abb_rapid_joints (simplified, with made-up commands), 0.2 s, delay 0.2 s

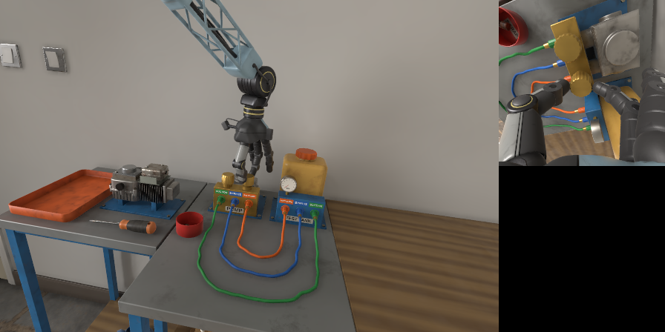R joints 27 60 9 66 -9 55 -17, 845 -328 145, 0 0 -100, 100 -2 0, 37, tips 0 -32 176, 30 103 174, 0 28 178, -30 95 176. Torso joints 628. Camera 166 -672 457, 84 42 -35, 48 -88 8
MoveAbsJ [27.3,60.5,8.8,65.9,-9.2,54.6,-16.7], v10, fine, tool0;
g_MoveTo 37.2;
Set_thumb [0.0,-32.2,176.1];
Set_index [30.3,102.6,173.5];
Set_middle [0.0,28.3,177.6];
Set_ring [-30.3,95.0,176.0];
Set_torso [627.7];

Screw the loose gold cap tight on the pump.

MoveAbsJ [31.4,60.7,16.7,66.2,-17.7,55.6,-50.0], v200, fine, tool0;
g_MoveTo 43.8;
Set_thumb [0.0,-35.2,175.1];
Set_index [30.3,106.7,171.3];
Set_middle [0.0,32.3,177.6];
Set_ring [-30.3,100.0,173.0];
